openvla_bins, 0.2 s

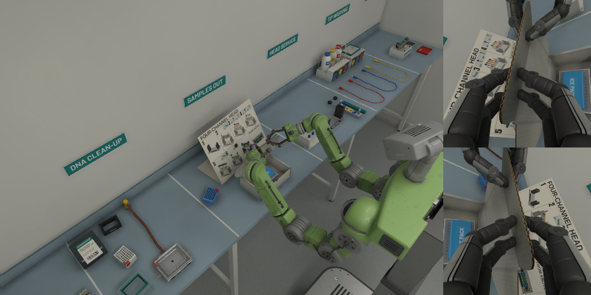R 241 -34 1685, -88 36 30, -39 -92 -2, 0, tips 19 -6 146, 18 8 147, -18 6 146, -18 -8 146. L 167 19 1637, 10 -33 94, 65 73 19, 0, tips 19 5 145, 18 -8 147, -18 -7 146, -18 7 145. Base. Camera 1429, -5 -70 -71

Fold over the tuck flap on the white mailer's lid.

132 134 128 150 112 136 1 128 128 128 128 128 128 128 128 128 128 128 128 132 133 127 147 115 146 0 128 128 128 128 128 128 128 128 128 128 128 128 128 128 128
